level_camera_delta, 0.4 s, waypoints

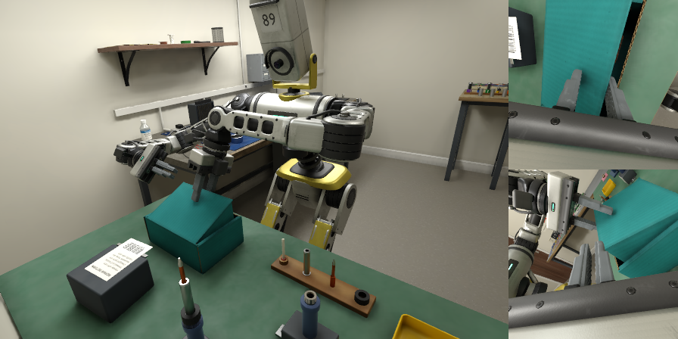R -261 310 744, 83 14 -54, -49 64 -58, 7. L -160 345 654, -35 92 -16, 60 35 72, 33. Base. Camera 467, -3 39 92, 100 6 0

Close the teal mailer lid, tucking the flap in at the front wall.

R500499501499499500501 L500504501501501499499 B500500500
